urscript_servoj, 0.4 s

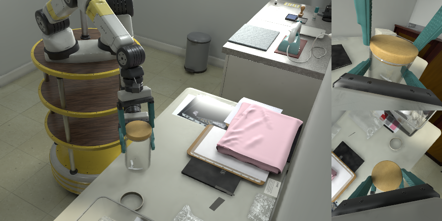R joints -26 55 -5 68 -12 46 22, 757 112 185, 27 4 -96, 15 -99 0, 98. L joints -14 60 -16 114 0 -60 5, 769 112 98, 93 -6 -37, -7 -100 0, 99. Camera 1681 -92 939, -77 26 -58, 28 96 6
servoj([-0.4587, 0.9556, -0.0797, 1.1799, -0.2112, 0.8062, 0.3768]) # right
rq_move(29) # right
servoj([-0.2440, 1.0386, -0.2857, 1.9815, -0.0056, -1.0429, 0.0925]) # left
rq_move(24) # left

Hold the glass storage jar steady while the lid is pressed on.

servoj([-0.4562, 0.9695, -0.0815, 1.1886, -0.2125, 0.7802, 0.3787]) # right
rq_move(52) # right
servoj([-0.2434, 1.0393, -0.2855, 1.9789, -0.0064, -1.0396, 0.0930]) # left
rq_move(48) # left
